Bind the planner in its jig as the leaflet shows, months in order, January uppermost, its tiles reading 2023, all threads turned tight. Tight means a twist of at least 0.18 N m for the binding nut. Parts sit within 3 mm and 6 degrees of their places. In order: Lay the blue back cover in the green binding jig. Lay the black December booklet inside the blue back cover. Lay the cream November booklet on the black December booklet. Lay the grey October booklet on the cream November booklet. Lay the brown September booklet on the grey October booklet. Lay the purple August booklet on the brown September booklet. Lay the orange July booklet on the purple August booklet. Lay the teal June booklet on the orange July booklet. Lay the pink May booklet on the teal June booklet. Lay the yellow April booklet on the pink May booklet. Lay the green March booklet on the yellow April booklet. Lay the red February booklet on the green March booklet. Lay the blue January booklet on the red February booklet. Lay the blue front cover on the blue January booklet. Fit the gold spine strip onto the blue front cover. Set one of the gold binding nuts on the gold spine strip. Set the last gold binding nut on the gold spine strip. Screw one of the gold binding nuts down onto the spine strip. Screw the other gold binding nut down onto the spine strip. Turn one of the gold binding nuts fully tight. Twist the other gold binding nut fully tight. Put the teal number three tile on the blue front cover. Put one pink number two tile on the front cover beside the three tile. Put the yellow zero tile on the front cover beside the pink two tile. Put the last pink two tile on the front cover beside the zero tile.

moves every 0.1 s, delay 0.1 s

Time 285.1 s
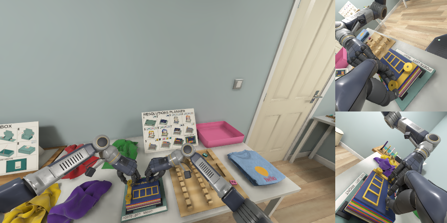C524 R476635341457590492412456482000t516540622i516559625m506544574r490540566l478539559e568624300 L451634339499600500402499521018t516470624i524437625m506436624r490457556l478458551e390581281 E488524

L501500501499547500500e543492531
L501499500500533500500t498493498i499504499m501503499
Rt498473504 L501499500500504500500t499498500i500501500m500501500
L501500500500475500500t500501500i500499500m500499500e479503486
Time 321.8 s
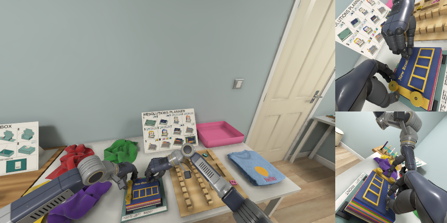C524 R476635341457590492412456481000t515540623i516559625m506544574r490540566l478539559e568624299 L451635338500600500459500409028t515475624i523432625m506432626r490460566l479461560e381592264 E488524

Lt500500499i500503500m500506500
L500501500t501492498i500504499m500504498
Rt498471504 Lt502482494i499508497m500508496r500500498l500500498
Lt503473491i498512496m500511494r500500497l501500497
Rt498470504 Lt503473490
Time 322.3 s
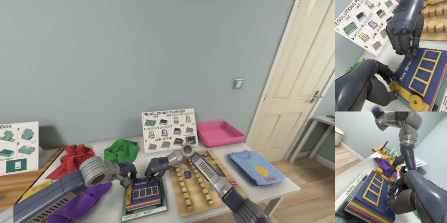C524 R476635341457590492412456481000t515540623i516559625m506544574r490540566l478539559e568624299 L451634339499600500464500407019t515471624i524437625m506438626r490460565l479461559e381593265 E488524

Li498512496m500512495r500500497l501499497
Lr500500497
Rt498470504 L500500500500505500500l500500498
L500501500500521500500r500500497l500500498e495493496
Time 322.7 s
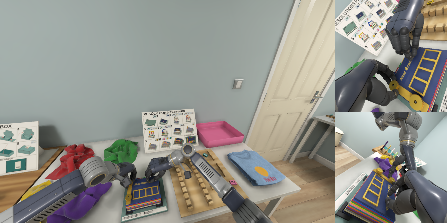C524 R476635341457590492412456481000t515539623i516559625m506544574r490540566l478539559e568624299 L451635339499600500463500407017t515469624i524437625m507438625r490460561l479460555e381593265 E488524

L501501500500536500500
Rt498469503 L501500500500541499500t500475491r500499497l500499498
L501500500499542499500
L502500500500544500500
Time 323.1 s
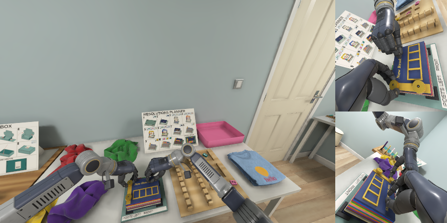C524 R476635341457590492412456481000t515539623i516559625m506544574r490540566l478539559e569624299 L451634339500600500422500437017t519469624i524436625m506439625r491460558l479460553e381591264 E488524

Rt498469504 L502500499500549500500t497476491m499510495r499499499l500499498
Rt498470504 L502500499500549500500e523496532
Rt498471504 L502500499500532499500
Rt498472505 L501500499500512499500t496476491r500499499
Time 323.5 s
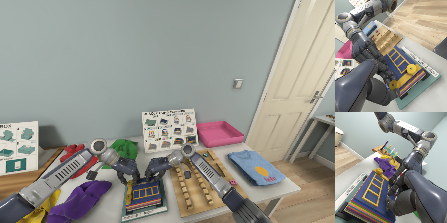C524 R476635341457590492412456481000t516538622i516559625m506544574r490540566l478539559e569624299 L451634339500600500400500500017t519469624i524436625m505439625r490459557l478459551e388592275 E488524

Rt498473505
hold
L500500500t495476491r500499499
hold
hold
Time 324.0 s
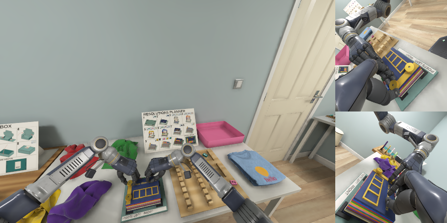C524 R476635341457590492412456481000t516539623i516559625m506544574r490540566l478539559e569624299 L451634339501600500400501505016t519469624i524436625m505439625r490458556l478459551e390592277 E488524

Lt494476490m501509496
hold
hold
L500500500
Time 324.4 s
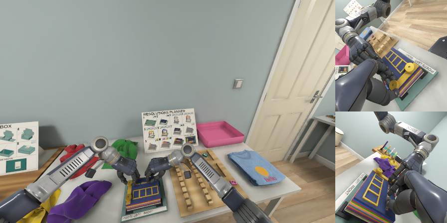C524 R476635341457590492412456481000t515539623i516559625m506544574r490540566l478539559e569624299 L451634339501600500400501505017t517469624i524436625m506439625r490457556l478459551e390592277 E488524

hold
Lt497477492i498512496
Lt498489497i499506499m500505499
L501500499t500501500i500499500m500499500
Lt500501500i500498500m500498500
Lt500502500i500497500m500497500
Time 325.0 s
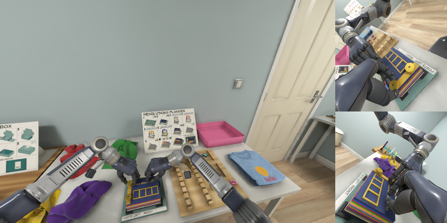C524 R476635341457590492412456481000t515539623i516559625m506544574r490540566l478539559e569624299 L451634339500600500400500505019t516471624i524436626m506438625r490457556l478459551e390592277 E488524

Lt500502500i500496500m500496500
L500500500t499503500m500495500r500502502l500501501
Lt499503500r500501503l500501503
Li500499500m500497500r500502507l501502507
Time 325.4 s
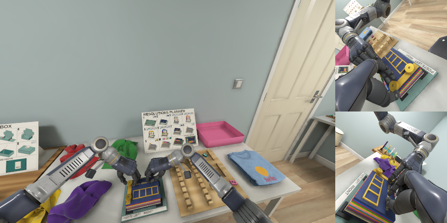C524 R476635341457590492412456481000t515539623i516559625m506544574r490540566l478539559e569624299 L452634339500600500400500505026t517474624i524432625m506434625r490458556l478459551e390592277 E488524

Lt499501500l501501506
Ll500500503
Lr500500502l500500502
Lr500500502l500500502
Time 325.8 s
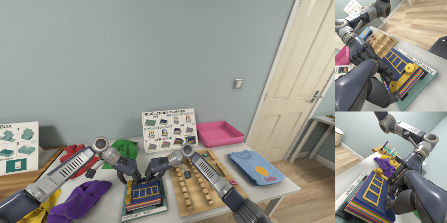C524 R476635341457590492412456481000t515539623i516559625m506544574r490540566l478539559e568624299 L452634339500600500400500505030t515476624i524431625m506431625r490460563l478460557e390592277 E488524

L500501500500485501500r500500502
Rt498471504 L499501500500463501500r500500502
Rt498471504 L499500499500453500500r500500502e478501470
L500499499500453499500
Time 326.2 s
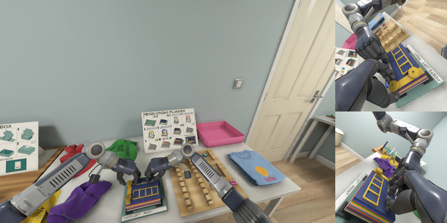C524 R476635341457590492412456481000t515539623i516559625m506544574r490540566l478539559e568624299 L451635339499600500405499469030t515476624i524431625m506431625r490460565l478461559e386593272 E488524

L500500500500455499500e490504482
L501500500500456500500e502524488
L501500500501456500500t500498500i500502500m500502500e516541495
L500499500501467500500t500490500i500510500m500510500e517533500
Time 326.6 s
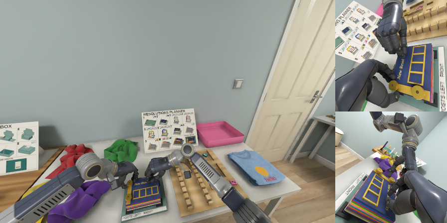C524 R476635341457590492412456481000t515539623i516559625m506544574r490540566l478539559e569624299 L451635338500600500445500416030t515476624i524431625m506431625r490460566l479461559e382597264 E488524

Lt500495499i500502499m500502499
L499501500499497500500t500499500i500502500m500501500
Lt500494498i499503499m500503499
Lt501484496i499510498m500509498r500500497l500500498
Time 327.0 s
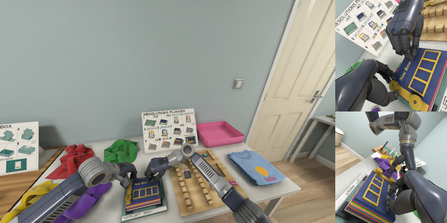C524 R476635341457590492412456481000t515539622i516559625m506544574r490540566l478539559e568624299 L451634338500600500464500407023t515472624i524435625m506434625r490460566l479461559e386605263 E488524

Lt502478493i498512497m499511496
Lt502482495i498510497m499508497r500500497l501500497
L500501500500501500500r500500497
Rt499472504 L500501501500514501500t502482494i498510497m500508497r500500497l501499498e494491499
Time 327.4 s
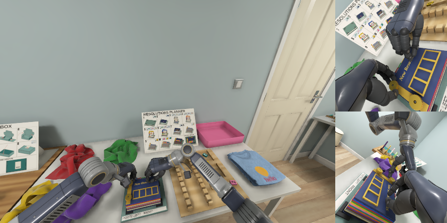C524 R476635341457590492412456481000t515539622i516559625m506544574r490540566l478539559e568624299 L451634338500600500464500407018t515470624i524437625m506437625r490460563l479460557e386605263 E488524

L500501501500532501500r500500497l501499498
L500501500500543500500t501479492i499511496m500509496r500500497l500500498
L500500500499547499500t499477491i499513495m500509496l500500498
L501500500499548500500t496476491i498515495r500499497l500500498
